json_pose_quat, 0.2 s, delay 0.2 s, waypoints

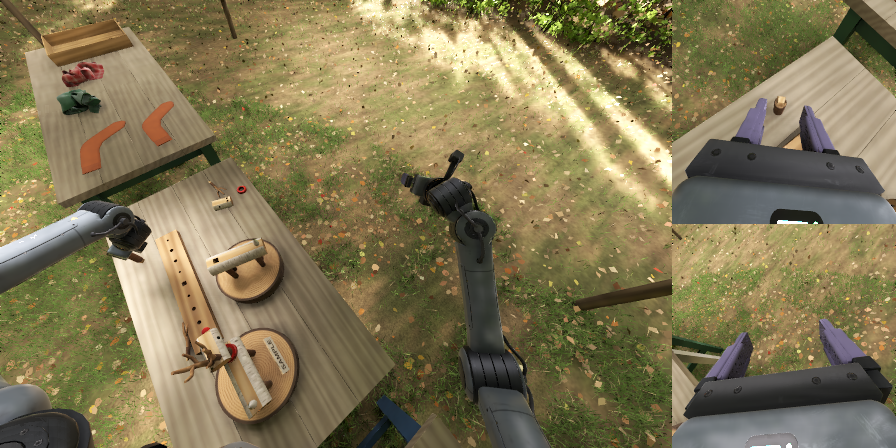R 732 -100 1029, 75 16 -64, 10 -99 -13, 94. L 315 779 872, -9 71 -69, 99 13 0, 48. Base. Head 17 60. Camera 224 19 1555, 48 14 -87, 29 -96 0
{"right": {"position": [0.732, -0.100, 1.029], "rotation": [0.079, -0.905, -0.020, -0.417], "gripper": 0.094}, "left": {"position": [0.315, 0.779, 0.872], "rotation": [0.294, -0.608, -0.691, -0.257], "gripper": 0.048}, "base": [0.000, 0.000, 0.000], "head": [0.290, 1.045]}

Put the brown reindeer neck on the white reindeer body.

{"right": {"position": [0.732, -0.101, 1.029], "rotation": [0.079, -0.907, -0.021, -0.414]}, "left": {"position": [0.313, 0.785, 0.860], "rotation": [0.299, -0.596, -0.701, -0.252]}}
